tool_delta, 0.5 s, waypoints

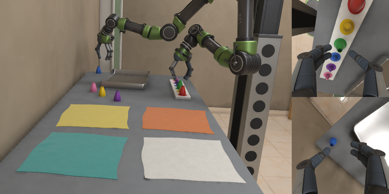R -252 289 1842, 0 100 -1, 82 -1 -57, 50, tips 0 -34 145, 12 33 146, -12 33 146. L 197 319 1500, 0 100 0, -96 0 -26, 43, tips 0 31 145, 12 -30 146, -12 -30 147. Base. Camera 397, 1 28 96, 100 -5 0

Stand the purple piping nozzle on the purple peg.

R500500500t500500500i500499500m500499500 L559685488499500481501t500500500i500500500m500500500 B500500500
